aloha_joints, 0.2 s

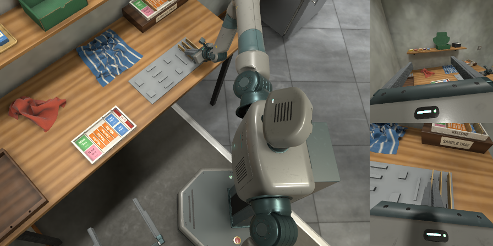R joints 44 97 -124 110 -31 -53 -22, 239 -757 37, 51 -54 -67, -73 -68 -1, 3. L joints 37 48 4 133 -85 60 7, 525 195 589, 51 -86 -7, -85 -52 11, 128. Torso joints 880. Base. Camera 409 314 1496, -9 -40 -91, -100 4 8
[0.647, 0.837, 0.063, 2.324, -1.489, 1.052, 0.116, 1.00, 0.767, 1.686, -2.156, 1.918, -0.540, -0.929, -0.389, 0.02, 0.880, 0.000, 0.000, 0.000]

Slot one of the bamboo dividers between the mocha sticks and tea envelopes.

[0.646, 0.837, 0.065, 2.324, -1.488, 1.052, 0.116, 1.00, 0.772, 1.740, -2.118, 1.966, -0.517, -0.904, -0.446, 0.00, 0.880, 0.000, 0.000, 0.000]
